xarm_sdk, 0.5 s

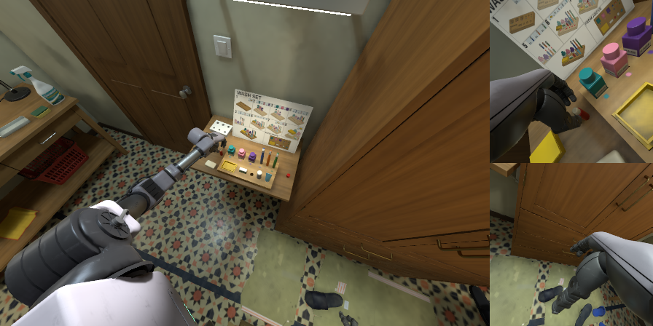R 270 -330 83, 0 0 -100, 100 0 0, 96, tips 15 -12 123, 26 105 124, 5 106 125, -16 106 122, -40 102 103. L 497 545 67, 0 0 -100, -98 -18 0, 29, tips 15 -25 124, 22 -69 125, 5 -69 125, -11 -40 66, -27 -38 60. Base. Head 45 60. Camera 207 47 856, 35 36 -87, 71 -70 0
right.set_servo_cartesian([269.8, -330.0, 83.5, 180.0, 0.0, 90.0])
right.set_gripper_position(850)
right.move_thumb(15.0, -12.1, 123.1)
right.move_index(25.9, 105.5, 124.4)
right.move_middle(5.0, 106.4, 125.3)
right.move_ring(-16.1, 106.2, 121.7)
right.move_little(-39.7, 102.0, 103.2)
left.set_servo_cartesian([496.8, 544.7, 66.7, 179.9, 0.0, -79.6])
left.set_gripper_position(254)
left.move_thumb(15.3, -25.1, 124.0)
left.move_index(22.4, -68.9, 125.3)
left.move_middle(5.0, -68.6, 125.3)
left.move_ring(-11.3, -40.2, 66.1)
left.move_little(-27.1, -37.7, 59.9)
base.move(0.0, 0.0, 0.0)
head.move(45.3, 59.9)

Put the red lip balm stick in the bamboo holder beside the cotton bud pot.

right.set_servo_cartesian([269.8, -329.9, 83.4, 180.0, -0.1, 90.0])
right.move_thumb(15.0, -12.0, 123.1)
right.move_index(25.9, 105.4, 124.4)
right.move_ring(-16.1, 106.2, 121.8)
left.set_servo_cartesian([496.4, 545.1, 42.9, 179.9, 0.1, -79.6])
left.set_gripper_position(174)
left.move_thumb(15.3, -29.1, 124.0)
left.move_index(22.4, -63.9, 125.3)
left.move_middle(5.0, -63.6, 125.3)
left.move_ring(-11.3, -40.3, 66.8)
left.move_little(-27.1, -37.8, 60.3)
